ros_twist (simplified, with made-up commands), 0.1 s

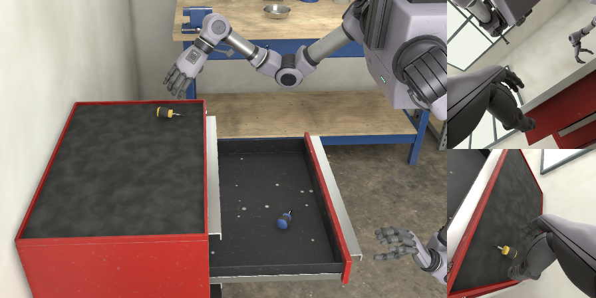R 615 -241 312, 38 -30 -87, 45 88 -11, 70, tips 15 5 124, 24 89 125, 5 91 125, -15 89 122, -37 89 109. L 76 241 57, 99 0 -11, -11 0 -99, 70, tips 15 -4 124, 24 -90 126, 5 -90 125, -15 -89 122, -37 -89 109. Base. Camera 542 1179 1039, -3 -82 -57, -100 4 0

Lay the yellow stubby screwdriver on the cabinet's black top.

right_twist: {linear: {x: 0.000, y: 0.000, z: 0.000}, angular: {x: 0.00, y: 0.00, z: 0.00}}
right_gripper: {position: 0.070}
right_thumb: {thumb_x: 0.000, thumb_y: 0.000, thumb_z: 0.000}
right_index: {index_x: 0.000, index_y: 0.000, index_z: 0.000}
right_middle: {middle_x: 0.000, middle_y: 0.000, middle_z: 0.000}
right_ring: {ring_x: 0.000, ring_y: 0.000, ring_z: 0.000}
right_little: {little_x: 0.000, little_y: 0.000, little_z: 0.000}
left_twist: {linear: {x: 0.000, y: 0.000, z: 0.000}, angular: {x: 0.00, y: 0.00, z: 0.00}}
left_gripper: {position: 0.071}
left_thumb: {thumb_x: 0.000, thumb_y: 0.000, thumb_z: 0.000}
left_index: {index_x: 0.000, index_y: 0.000, index_z: 0.000}
left_middle: {middle_x: 0.000, middle_y: 0.000, middle_z: 0.000}
left_ring: {ring_x: 0.000, ring_y: 0.000, ring_z: 0.000}
left_little: {little_x: 0.000, little_y: 0.000, little_z: 0.000}
cmd_vel: {linear: {x: 0.000, y: 0.000}, angular: {z: 0.00}}
